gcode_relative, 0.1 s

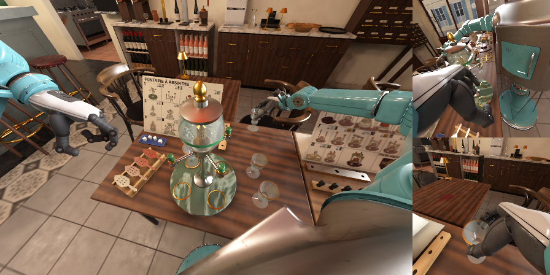R 532 -522 139, 33 48 -81, 74 -66 -9, 53, tips 15 7 125, 24 77 125, 6 75 126. L 420 105 327, -46 13 -88, 26 97 1, 34, tips 15 -13 111, 16 -81 111, 6 -43 74. Base. Camera 149 -36 575, 60 -30 -74, -45 -89 0

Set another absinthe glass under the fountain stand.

T1 G91 G1 X12.5 Y17.1 Z1.2 A0.2 B0.7 C4.3 S39.0
